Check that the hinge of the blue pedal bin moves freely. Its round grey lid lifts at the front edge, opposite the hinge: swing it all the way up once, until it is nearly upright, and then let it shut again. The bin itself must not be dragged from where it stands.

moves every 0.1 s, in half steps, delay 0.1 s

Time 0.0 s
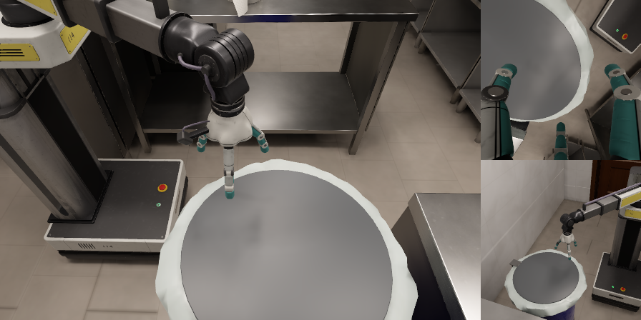C550 R490626358500600500505500600142t500418647i571541647m429541647e471565373

hold
R502500506498514501500
R503500515494534502500
R505498523487554501500
R507498529482572502500
R512496533483582499500
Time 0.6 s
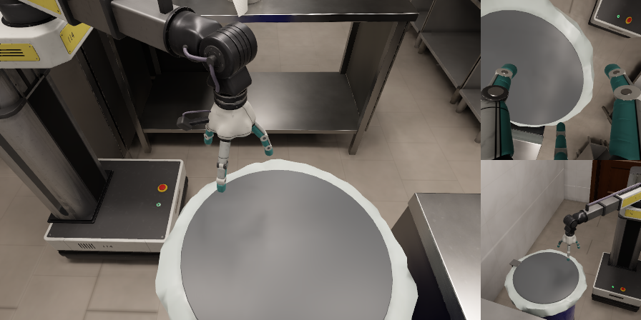C550 R491626361498600494534507594142t500418647i571541647m429541647e472565378

R514496534481582496500
R514494534477582491500
R514492534478582488500
R516492532478580484500
R519490530478580481500
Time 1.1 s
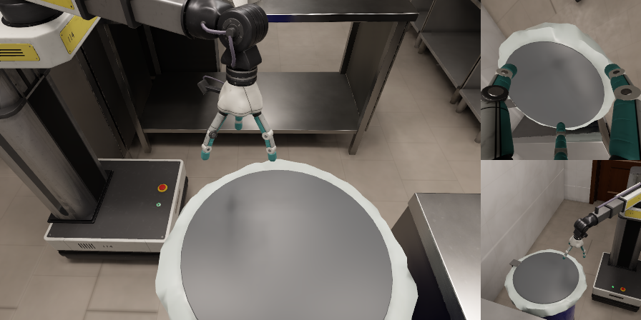C550 R495625370494597478590515541142t500418647i571541647m429541647e477565394

R521490532478580476500
R522488534477578475500
R524488534476576470500
R526486533477574467500
R528486532479572464500
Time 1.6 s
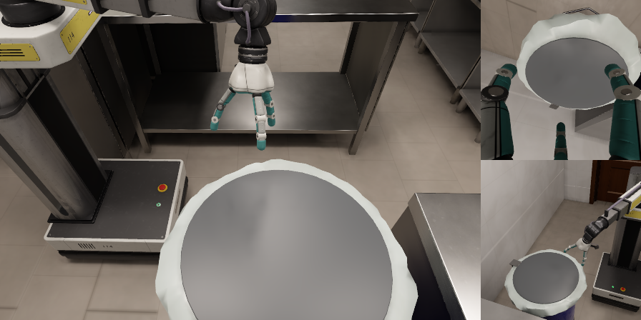C550 R501621378494592461595493469142t500418647i571541647m429541647e481565410

R532484534479572459500
R533482536479570456500
R533482536480568454500
R533482536483564451500
R532482534484558453500
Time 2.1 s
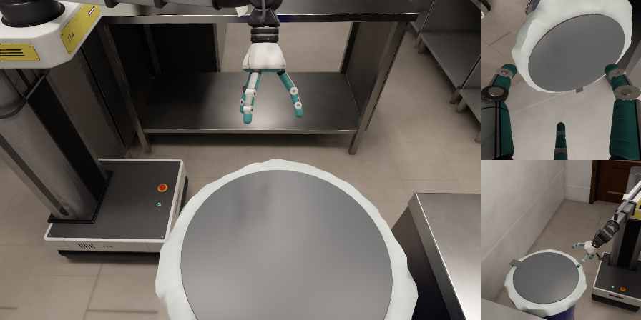C550 R509616387498584446547453425142t500418647i571541647m429541647e486565426

R528484529487548458500
R524488523490536466500
R514492515493522478500
hold
R500500500
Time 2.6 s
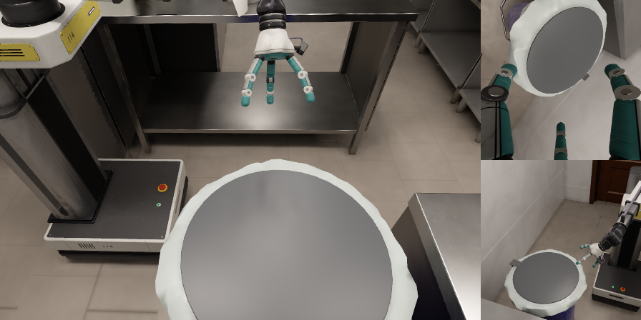C550 R516613393503578438504438422142t500418647i571541647m429541647e490565436

R499500498500500500500
hold
hold
Rt500508503i497498502m503498502
Rt500537510i482491507m517490507
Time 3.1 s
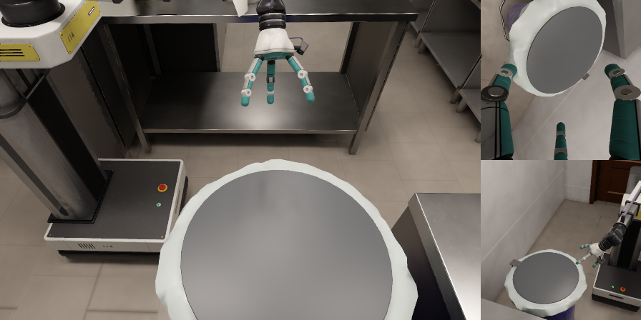C550 R515613393503578438504438422142t500418647i571541647m429541647e490565436

Rt500569507i462482510m536479510
Rt500592489i451476507m547472507
Rt500580476i456479503m542475503
Rt500548478i472486499
Rt500519488i493497500m506496500
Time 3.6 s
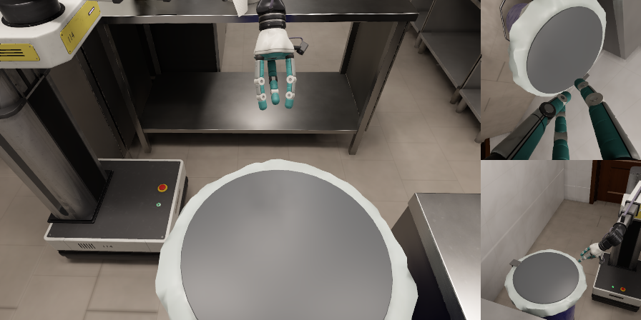C550 R515613393503578438504438422034t500519641i522518657m476513657e490565436

Rt500505496i500500499m503498498
Rt500491506i492494491m505497491
Rt500480511i494493474m507497474
Rt500474513i500495457m501500458
Rt500482507i508501462m495503462
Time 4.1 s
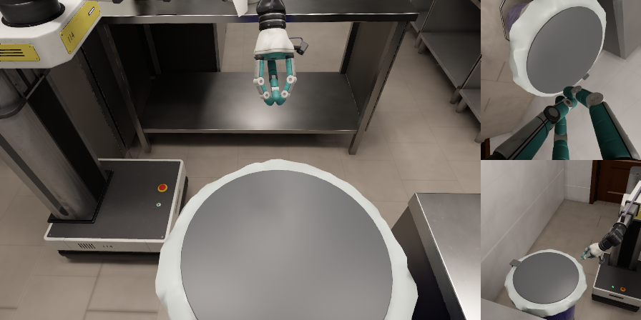C550 R515613393503578438504438422011t500519640i509506642m490505641e490565436

Rt500482507i504504476
Rt500491503i503503489m498503489
Rt500495501m498502497
Ri501501497
R500504500
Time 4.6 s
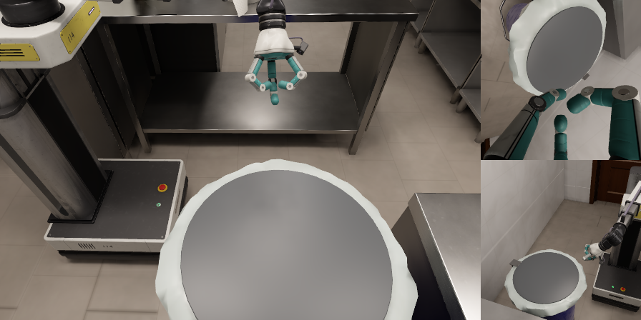C550 R515613393503578438504438422009t500500647i516509609m484509609e490565436

R500512500e500512500
R500522500e500522500
R500534500e499532498
R500544500e501540497
R500554500e501544494
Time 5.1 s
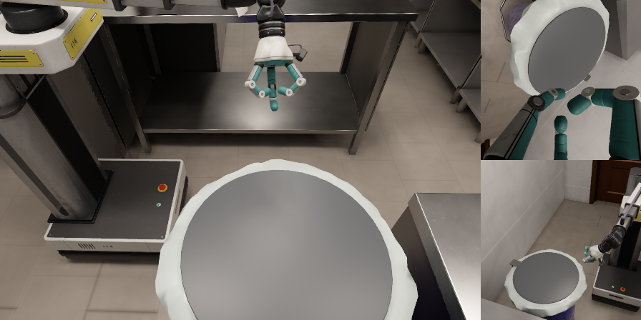C550 R515619393503578438504438422010t500500647i516510608m483510609e490569436

R500558500e502544492
R500556500e501544494
R500552500e501544497
R500554500e501544497
R500552500e501544497
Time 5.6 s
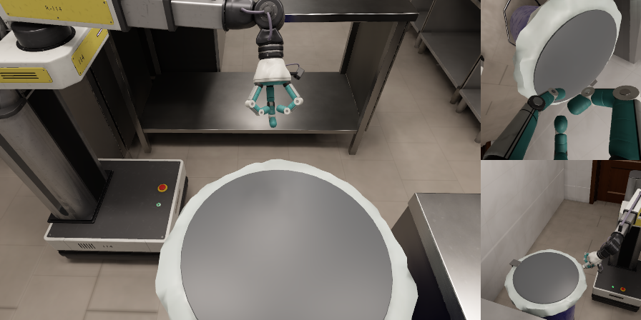C550 R515633393503580439504439421010t500500647i516510608m483510609e490584435

R500550500e500544500
R500552500e501544497
R500552500e501544497
R500552500e501544497
R500552500e502544499
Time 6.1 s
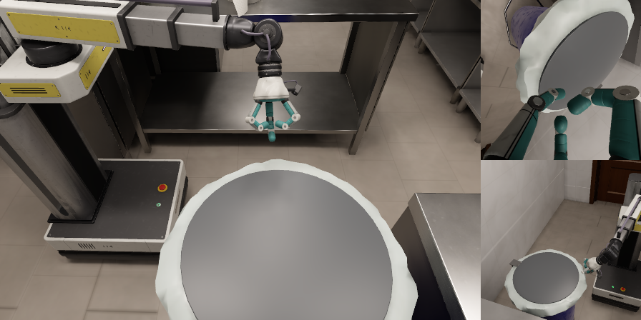C550 R515644393503579439504439421010t500500647i516510608m483510609e490594435

R500552500e501544497
R500552500e500544500
R500550500e500544500
R500546500e501544502
R500538500e500542504
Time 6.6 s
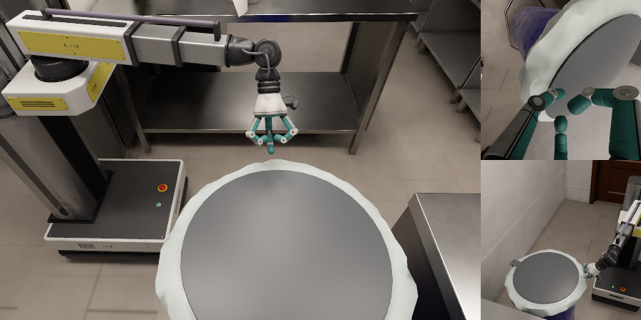C550 R515658393503579439504439421010t500500647i516510608m483510609e490609436

R500524500e499528503
R500510500500500500500
hold
hold
hold
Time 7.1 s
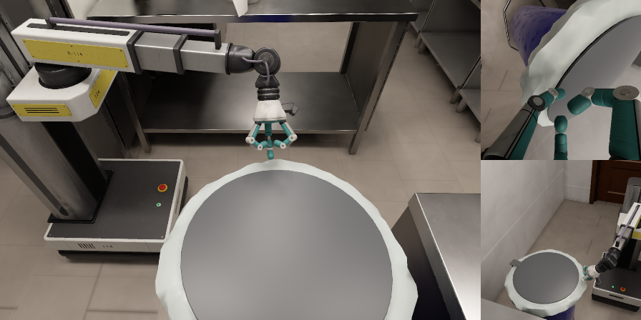C550 R516661393503578438504438422010t500500647i516510608m483510609e490613436

R498510494507500500500
R497520488517500501500
R496524483520498501500
R499520487517498501500
R499512491512500500500
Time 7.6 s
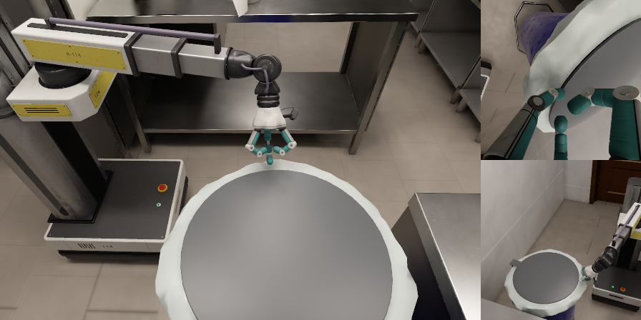C550 R515666390503586449505449414010t500500647i516510608m483510609e490613428

R499506498
hold
hold
hold
R502504499503500501500
